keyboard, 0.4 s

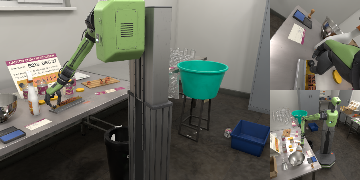R -519 557 1334, -8 99 10, -84 -1 -54, 29, tips 15 25 124, 23 69 125, 6 70 125, -10 40 66. Base. Camera 614, 0 33 94, 100 1 0

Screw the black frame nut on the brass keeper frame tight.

> d1 f10 w1 q7 j5
